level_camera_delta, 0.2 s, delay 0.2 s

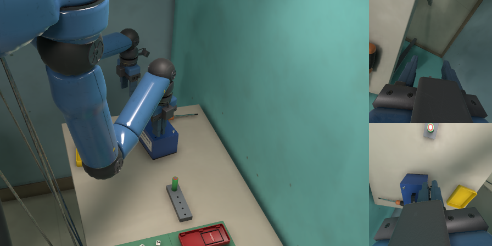R -4 898 1062, 1 100 3, -73 2 -68, 8. L -134 1016 1442, 0 100 0, -60 0 80, 55. Base. Camera 1076, 5 63 78, 100 -9 0

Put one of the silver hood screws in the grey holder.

R546506409501537499492 L500500500 B500500500
